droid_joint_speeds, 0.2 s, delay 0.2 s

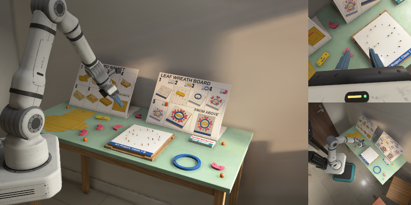R joints -47 19 124 114 -18 96, 468 341 961, 54 15 -83, 22 -98 -4, 50. Torso joints 482. Camera 174 -1041 1488, 31 89 -35, 95 -31 4

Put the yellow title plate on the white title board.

[-0.46, 0.48, -0.59, 0.28, -0.73, 0.41, 0.54, 0.000]
